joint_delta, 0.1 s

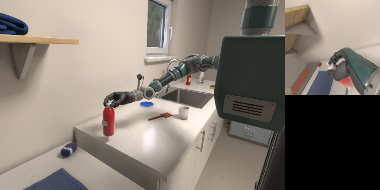R joints 82 40 -113 96 87 17 76, 579 62 1109, -9 97 -22, 100 9 0, 20, tips 14 26 124, 24 59 125, 6 62 125, -10 43 55, -22 42 51. Torso joints 836. Camera 40 544 1375, 55 -78 -29, -81 -58 3

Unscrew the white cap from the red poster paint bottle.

R522486468537416511572485t504529489i497485494m499485493r500500500l500500500 T499
